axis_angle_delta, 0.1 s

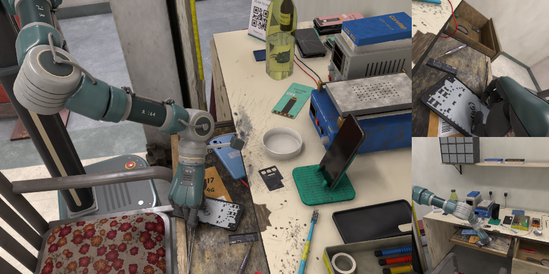R 261 -597 5, 1 -1 -100, -56 -83 1, 10, tips 17 29 105, 18 65 107, 6 44 71, -10 40 63, -21 39 56. Camera 164 -1154 772, 18 71 -68, 94 -32 -9

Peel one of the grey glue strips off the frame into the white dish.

position: 0.0 0.0 0.0; gripper: 0.8; thumb: 0.0 0.1 0.0; index: 0.0 -0.2 0.0; middle: 0.0 0.0 -0.2; ring: 0.0 0.0 -0.1; little: 0.0 0.1 -0.1
